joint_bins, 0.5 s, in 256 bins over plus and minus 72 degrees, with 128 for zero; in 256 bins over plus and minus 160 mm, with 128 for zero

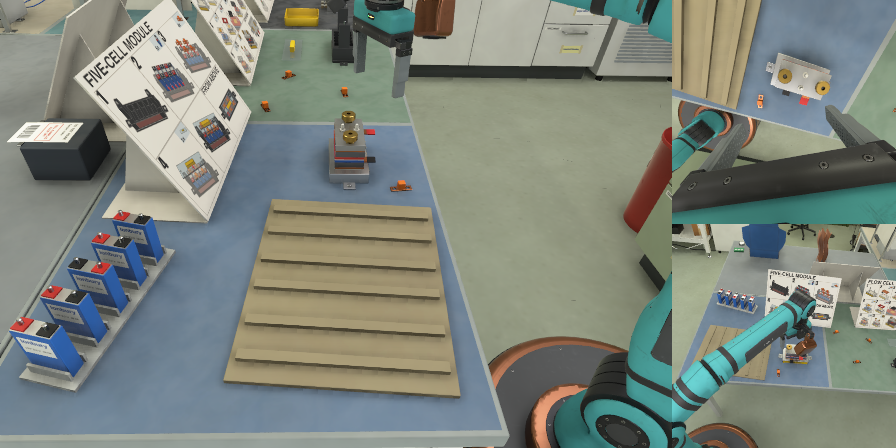R joints 47 0 88 0 91 109, 468 -441 205, 0 0 -100, 40 -92 0, 110. Base. Camera 654 341 541, -11 -75 -65, -99 13 2

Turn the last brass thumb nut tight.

128 126 129 128 129 128 255 128 128 128
